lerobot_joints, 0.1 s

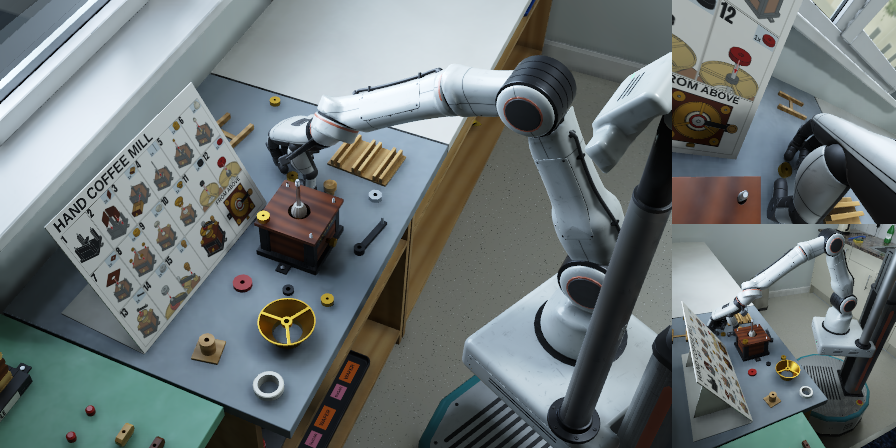R joints -20 22 103 -43 27 46, 692 195 0, 0 0 -100, 100 -5 0, 20, tips 24 38 154, 24 95 157, 9 62 106, -14 57 94, -30 55 85. Torso joints 346. Base. Camera -442 979 1389, 52 -42 -74, -63 -78 -1
{"j1.pos": -19.8, "j2.pos": 22.3, "j3.pos": 103.5, "j4.pos": -42.9, "j5.pos": 26.9, "j6.pos": 45.7, "grip.pos": 15, "thumb_x.pos": 24.1, "thumb_y.pos": 37.6, "thumb_z.pos": 154.2, "index_x.pos": 24.2, "index_y.pos": 95.5, "index_z.pos": 156.9, "middle_x.pos": 8.8, "middle_y.pos": 62.1, "middle_z.pos": 105.7, "ring_x.pos": -14.2, "ring_y.pos": 56.9, "ring_z.pos": 94.2, "little_x.pos": -30.3, "little_y.pos": 55.2, "little_z.pos": 85.1, "t1.pos": 346.2, "forward.pos": 0.0, "left.pos": 0.0, "turn_left.pos": 0.0}

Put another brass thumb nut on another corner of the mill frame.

{"j1.pos": -19.9, "j2.pos": 22.3, "j3.pos": 103.6, "j4.pos": -43.4, "j5.pos": 26.6, "j6.pos": 46.4, "grip.pos": 14, "thumb_x.pos": 24.2, "thumb_y.pos": 37.5, "thumb_z.pos": 154.2, "index_x.pos": 24.2, "index_y.pos": 95.3, "index_z.pos": 156.9, "middle_x.pos": 8.8, "middle_y.pos": 62.2, "middle_z.pos": 105.9, "ring_x.pos": -14.4, "ring_y.pos": 56.7, "ring_z.pos": 93.5, "little_x.pos": -30.0, "little_y.pos": 55.2, "little_z.pos": 85.2, "t1.pos": 346.2, "forward.pos": 0.0, "left.pos": -0.1, "turn_left.pos": 0.0}
